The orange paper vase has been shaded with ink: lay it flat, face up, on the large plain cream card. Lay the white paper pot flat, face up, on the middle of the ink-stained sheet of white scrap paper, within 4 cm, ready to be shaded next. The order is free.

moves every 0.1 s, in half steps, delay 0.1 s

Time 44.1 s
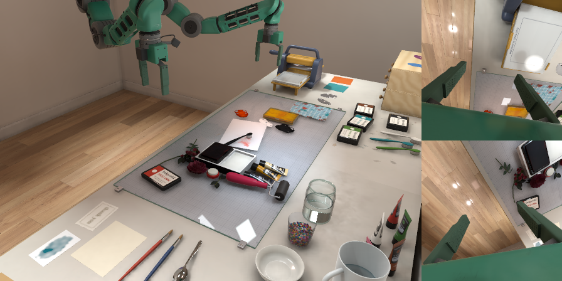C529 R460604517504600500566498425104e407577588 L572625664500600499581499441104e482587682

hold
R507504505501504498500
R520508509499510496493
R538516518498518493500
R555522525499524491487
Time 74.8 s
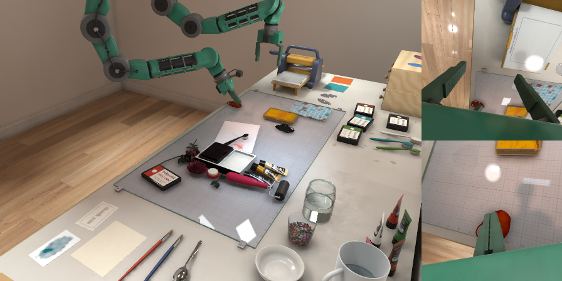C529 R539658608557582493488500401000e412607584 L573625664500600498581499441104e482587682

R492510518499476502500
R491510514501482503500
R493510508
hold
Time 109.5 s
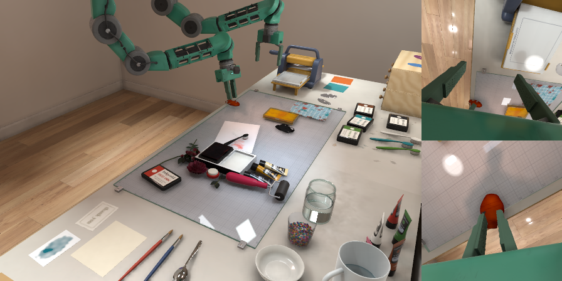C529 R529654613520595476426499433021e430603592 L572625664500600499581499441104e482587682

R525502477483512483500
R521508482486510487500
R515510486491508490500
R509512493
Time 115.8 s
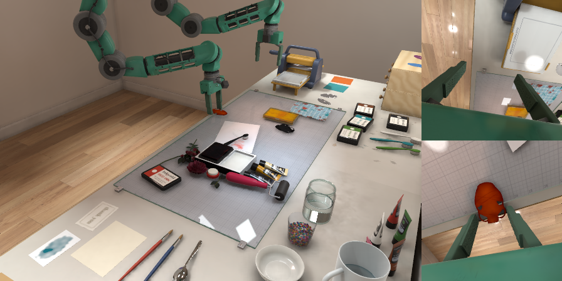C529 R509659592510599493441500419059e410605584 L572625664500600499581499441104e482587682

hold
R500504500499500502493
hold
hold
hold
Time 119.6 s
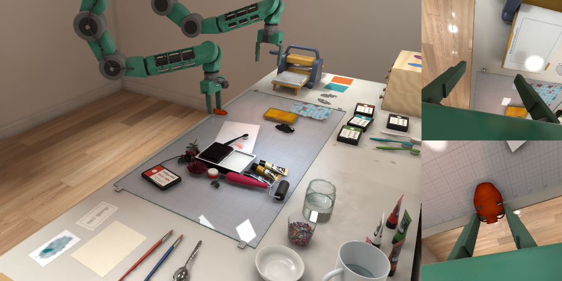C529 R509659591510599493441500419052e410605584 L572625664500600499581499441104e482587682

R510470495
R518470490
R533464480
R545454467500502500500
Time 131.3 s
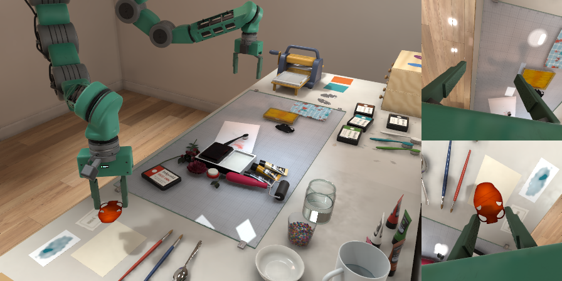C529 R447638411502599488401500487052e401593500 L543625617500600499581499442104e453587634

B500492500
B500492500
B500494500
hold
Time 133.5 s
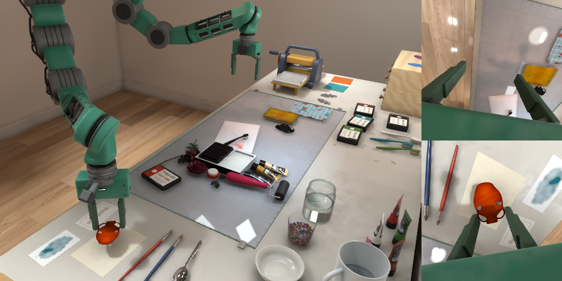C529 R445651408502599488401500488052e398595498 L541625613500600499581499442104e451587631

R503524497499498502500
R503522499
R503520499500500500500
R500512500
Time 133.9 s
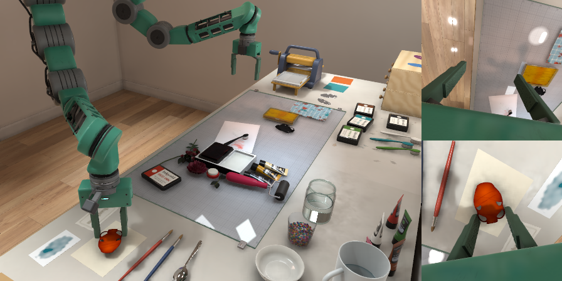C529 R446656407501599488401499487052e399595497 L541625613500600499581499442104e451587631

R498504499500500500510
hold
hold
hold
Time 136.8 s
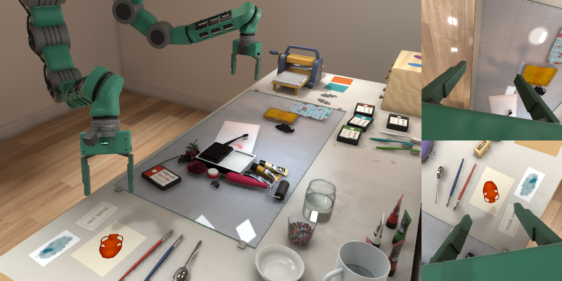C529 R445632418505590457401500488090e388602519 L541625613500600499581499442104e451587631

hold
hold
hold
hold
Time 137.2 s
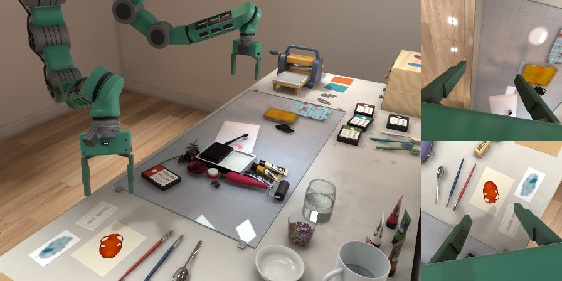C529 R445633418505590457401500488090e388602519 L541625613500600499581499442104e451587631

hold
hold
hold
hold
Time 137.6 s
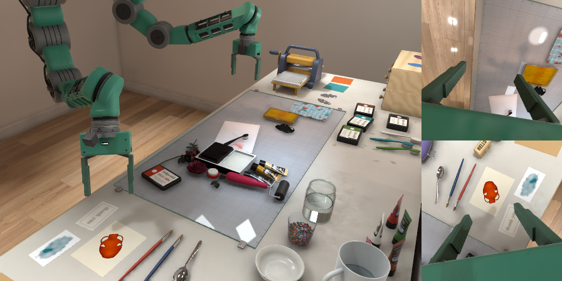C529 R445633418505590457401500488090e388602519 L541625613500600499581499442104e451587631

done
